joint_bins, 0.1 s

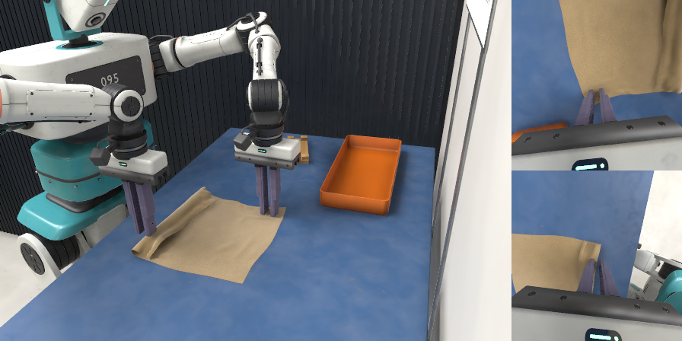R joints 118 39 -114 125 -75 74 -19, 350 -141 38, 0 -1 -100, -99 -14 0, 13. L joints 106 16 -112 79 109 -76 -24, 511 70 13, -1 0 -100, -99 -14 1, 13. Torso joints 291. Base. Camera 939 -599 515, -50 73 -45, 84 54 -5

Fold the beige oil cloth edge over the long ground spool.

128 128 128 128 128 128 128 26 127 127 128 125 128 127 126 26 128 128 128 128
